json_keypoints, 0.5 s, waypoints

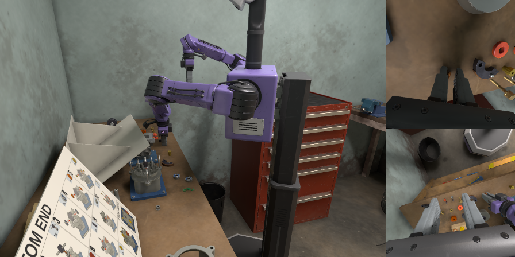R 420 -330 318, 0 0 -100, -39 92 0, 42. L 500 -110 17, 11 -27 -96, 35 -89 29, 16. Base. Camera 1 1001 534, 27 -90 -34, -96 -28 -1
{"right": {"points": [419.4, -329.4, 437.7, 431.7, -357.9, 317.7, 407.4, -301.2, 317.7]}, "left": {"points": [487.4, -77.5, 131.7, 506.6, -125.8, 22.1, 494.2, -94.1, 11.7]}, "base": [0.0, 0.0, 0.000]}

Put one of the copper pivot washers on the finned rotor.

{"right": {"points": [419.4, -329.3, 437.7, 431.7, -357.8, 317.8, 407.4, -301.1, 317.7]}, "left": {"points": [480.3, -61.4, 181.3, 499.5, -109.7, 71.7, 487.1, -78.0, 61.3]}, "base": [-0.1, 0.0, 0.000]}
